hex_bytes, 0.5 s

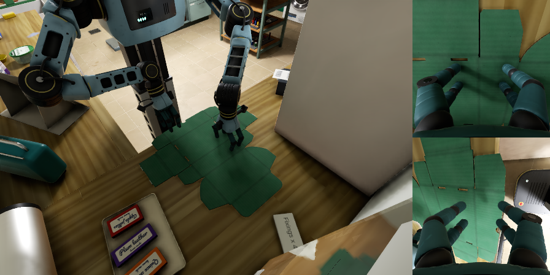R -181 600 589, 23 93 -29, -57 37 73, 53, tips 19 -33 131, 19 36 131, -19 36 131, -19 -33 131. L 44 639 532, 0 100 0, 61 0 -79, 70, tips 19 43 131, 19 -43 131, -19 -43 131, -19 42 131. Base. Camera 656, -5 76 65, 100 6 0

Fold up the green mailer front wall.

7218EF9B08BE7F48099DD8008208018007D48018007D480180080C7FE8098068068008008005F780080080080080080080080080080080F7FF800800800
